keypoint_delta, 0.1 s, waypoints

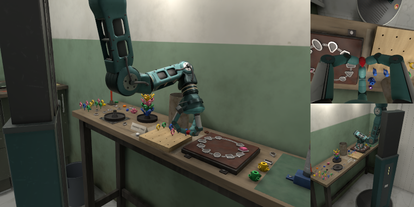R 139 343 807, 0 100 1, -42 -1 91, 19, tips 0 -18 136, 15 9 136, -15 9 136. Base. Camera 1254, 1 27 96, 100 -3 0

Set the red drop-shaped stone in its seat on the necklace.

R554516437484500509516500487t500501499i497498499m501500499 B501500500
